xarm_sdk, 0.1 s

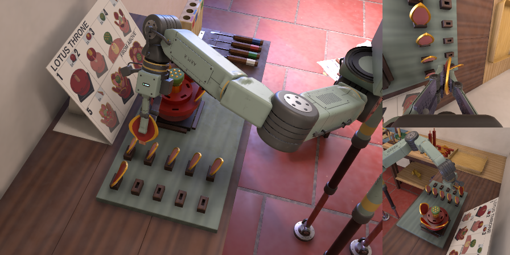R 733 208 180, 5 46 -89, 10 88 46, 7. Base. Camera 486 835 971, 13 -63 -76, -97 -26 5
arm.set_servo_cartesian([733.0, 208.5, 179.9, 152.3, -0.3, 173.8])
arm.set_gripper_position(50)
base.move(0.0, 0.0, 0.0)

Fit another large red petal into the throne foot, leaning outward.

arm.set_servo_cartesian([740.9, 176.3, 180.9, 152.7, 0.0, 200.8])
arm.set_gripper_position(2)
base.move(-0.1, 0.1, 0.0)
